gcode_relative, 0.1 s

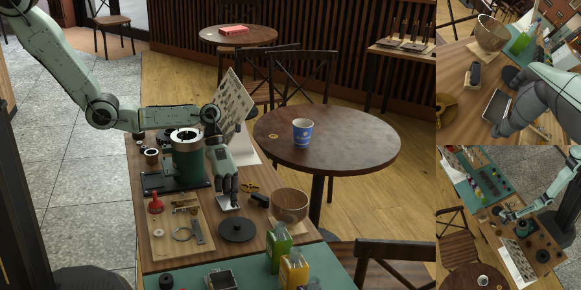R 645 -104 854, 0 0 -100, 18 -98 0, 71, tips 19 -5 149, 19 118 150, 8 52 90, -13 48 79. Base. Camera 481 -1254 1680, 10 87 -49, 99 -12 -1

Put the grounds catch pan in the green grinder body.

G91 G1 X0.3 Y0.3 Z-9.6 A0.0 B0.0 C0.0 S71.2
